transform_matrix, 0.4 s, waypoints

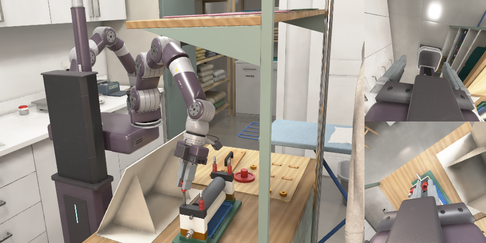R -259 -532 205, -34 12 -93, 35 94 0, 16. L 443 134 178, 0 0 -100, 0 -100 0, 94. Base. Camera -1117 -1024 693, 83 47 -28, 48 -88 -5
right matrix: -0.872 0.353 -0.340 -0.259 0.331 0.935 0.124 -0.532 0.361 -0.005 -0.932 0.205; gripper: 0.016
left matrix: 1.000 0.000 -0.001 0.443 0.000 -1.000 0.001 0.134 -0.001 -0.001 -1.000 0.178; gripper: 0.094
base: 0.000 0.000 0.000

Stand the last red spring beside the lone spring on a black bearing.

right matrix: -0.871 0.353 -0.340 -0.260 0.331 0.936 0.124 -0.532 0.362 -0.005 -0.932 0.195; gripper: 0.000
left matrix: 1.000 0.000 -0.001 0.443 0.000 -1.000 0.000 0.134 -0.001 0.000 -1.000 0.178
